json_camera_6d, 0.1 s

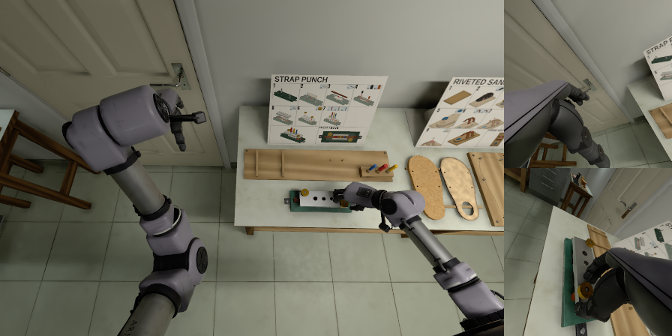R 344 132 856, 0 36 93, -85 -49 18, 44, tips 15 17 124, 23 76 125, 5 76 125, -11 40 66, -27 38 59. L -175 -103 555, -1 36 93, 23 91 -35, 96, tips 15 12 123, 26 -105 124, 5 -106 125, -16 -106 122, -40 -102 103. Base. Camera 918, 0 -36 -93
{"right": {"position": [0.344, 0.132, 0.856], "rotation": [-0.520, 0.795, -0.311, -0.854, -0.486, 0.185], "gripper": 0.044, "thumb": [0.015, 0.017, 0.124], "index": [0.023, 0.076, 0.125], "middle": [0.005, 0.076, 0.125], "ring": [-0.011, 0.040, 0.066], "little": [-0.027, 0.038, 0.059]}, "left": {"position": [-0.175, -0.103, 0.555], "rotation": [0.972, -0.215, 0.093, 0.234, 0.907, -0.350], "gripper": 0.096, "thumb": [0.015, 0.012, 0.123], "index": [0.026, -0.105, 0.124], "middle": [0.005, -0.106, 0.125], "ring": [-0.016, -0.106, 0.122], "little": [-0.040, -0.102, 0.103]}, "base": [0.000, 0.000, 0.000]}

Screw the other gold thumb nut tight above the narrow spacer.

{"right": {"position": [0.345, 0.132, 0.856], "rotation": [-0.520, 0.796, -0.310, -0.854, -0.486, 0.186], "gripper": 0.043, "thumb": [0.015, 0.017, 0.124], "index": [0.023, 0.075, 0.125], "middle": [0.005, 0.075, 0.125], "ring": [-0.011, 0.040, 0.066], "little": [-0.027, 0.038, 0.059]}, "left": {"position": [-0.175, -0.103, 0.555], "rotation": [0.972, -0.215, 0.094, 0.234, 0.907, -0.350], "gripper": 0.096, "thumb": [0.015, 0.012, 0.123], "index": [0.026, -0.105, 0.124], "middle": [0.005, -0.106, 0.125], "ring": [-0.016, -0.106, 0.122], "little": [-0.040, -0.102, 0.103]}, "base": [0.000, 0.000, 0.000]}
